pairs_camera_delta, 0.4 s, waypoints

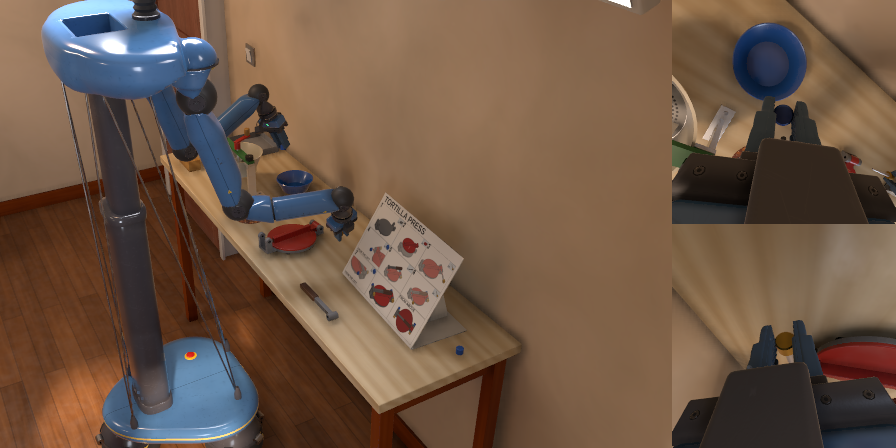R 19 34 2495, 0 50 86, -76 56 -32, 21. L -198 -299 2780, 35 73 59, 79 12 -61, 21. Base. Camera 1375, 1 -86 -51

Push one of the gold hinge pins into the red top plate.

R: position x=-11 y=+24 z=+23 rotation rx=-3.2 ry=-4.8 rz=+6.5 grip=-21 | L: position x=+25 y=+78 z=-48 rotation rx=-24.5 ry=-16.9 rz=-5.7 grip=-21 | base forward=+0 left=+0 turn_left=+0.0
